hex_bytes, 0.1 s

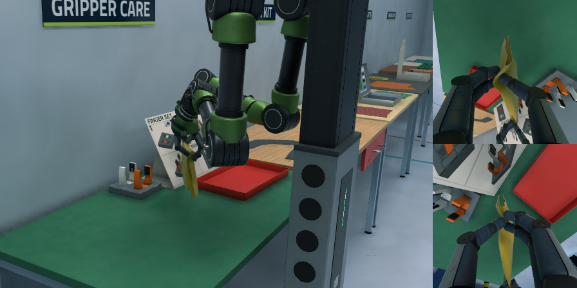R -96 487 1840, 1 100 0, 99 0 17, 0, tips 0 -7 143, 12 6 145, -12 5 145. L -71 489 1621, 16 97 20, -98 15 11, 0, tips 0 -1 142, 12 -16 146, -12 -16 146. Base. Camera 697, 1 26 96, 100 -4 0

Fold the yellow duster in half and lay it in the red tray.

8D38B88107FF7FA8ACFFF80080080080080080080080080073181D83B82681989CFFF800800800800800800800800800800800800
